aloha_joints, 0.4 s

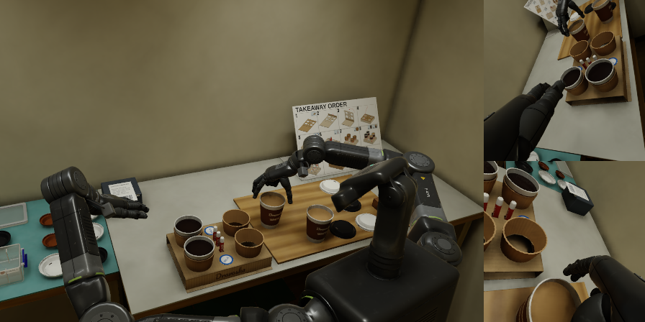R joints 107 45 -93 95 93 -57 8, 558 -135 120, 0 0 -100, 72 69 0, 96, tips 15 -12 123, 24 105 124, 6 105 125, -10 40 66, -22 39 60. L joints 98 63 -59 72 111 -98 -48, 502 399 219, 0 0 -100, -43 90 0, 30, tips 56 -104 75, 26 -143 96, 4 -153 102, -18 -145 97, -40 -123 85. Torso joints 222. Base. Camera -311 611 933, 70 -49 -51, -54 -84 7
[1.711, 1.096, -1.028, 1.248, 1.932, -1.712, -0.829, 0.31, 0.056, -0.104, 0.075, 0.026, -0.143, 0.096, 0.004, -0.153, 0.102, -0.018, -0.145, 0.097, -0.040, -0.123, 0.085, 1.867, 0.782, -1.619, 1.662, 1.628, -0.999, 0.139, 1.00, 0.015, -0.012, 0.123, 0.024, 0.105, 0.124, 0.006, 0.105, 0.125, -0.010, 0.040, 0.066, -0.022, 0.039, 0.060, 0.222, 0.000, 0.000, 0.000]

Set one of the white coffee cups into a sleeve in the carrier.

[1.710, 1.096, -1.028, 1.248, 1.932, -1.712, -0.829, 0.30, 0.055, -0.104, 0.075, 0.026, -0.143, 0.096, 0.004, -0.153, 0.102, -0.018, -0.145, 0.097, -0.040, -0.123, 0.085, 1.863, 0.785, -1.633, 1.670, 1.620, -0.981, 0.144, 1.00, 0.015, -0.006, 0.124, 0.024, 0.100, 0.125, 0.006, 0.103, 0.126, -0.010, 0.041, 0.066, -0.021, 0.039, 0.060, 0.223, 0.000, 0.000, 0.000]
